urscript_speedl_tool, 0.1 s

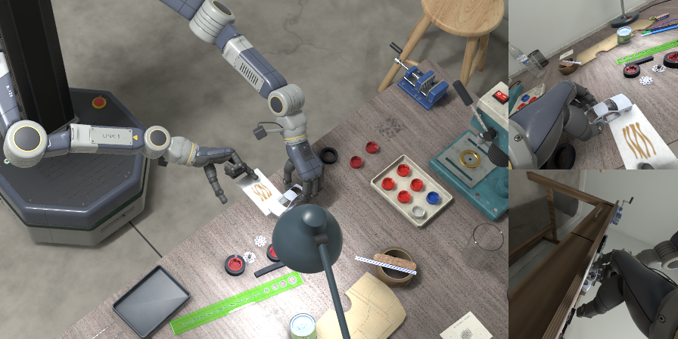R 79 1726 1011, 63 38 -68, 73 3 69, 62, tips 15 -6 124, 17 99 125, 6 44 74, -10 40 66, -22 39 59. L 218 1719 994, -12 96 -27, -64 14 76, 31, tips 15 -22 124, 21 -67 125, 4 -67 126, -13 -66 122, -28 -63 109. Camera 1747, 6 85 52, 100 -7 0

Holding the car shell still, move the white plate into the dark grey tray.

speedl(in_tool([0.006, 0.049, -0.013, -0.14, 0.61, 0.07]), a=5) # right
rq_move(91) # right
set_thumb([0.000, 0.000, 0.000]) # right
set_index([0.000, 0.000, 0.000]) # right
set_middle([0.000, 0.000, 0.000]) # right
set_ring([0.000, 0.000, 0.000]) # right
set_little([0.000, 0.000, 0.000]) # right
speedl(in_tool([0.000, 0.000, 0.000, 0.00, 0.00, 0.00]), a=5) # left
rq_move(214) # left
set_thumb([0.000, 0.000, 0.000]) # left
set_index([0.000, 0.000, 0.000]) # left
set_middle([0.000, 0.000, 0.000]) # left
set_ring([0.000, 0.000, 0.000]) # left
set_little([0.000, 0.000, 0.000]) # left
